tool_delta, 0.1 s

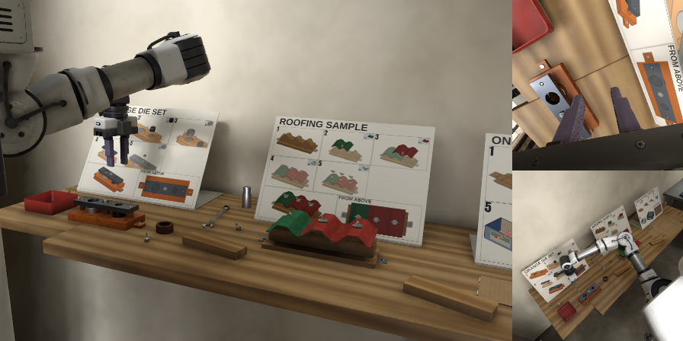R -373 261 1203, 0 100 -1, 57 1 82, 34. Base. Camera 396, 1 22 97, 100 -3 0

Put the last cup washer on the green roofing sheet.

R553492501500500494500 B500500500
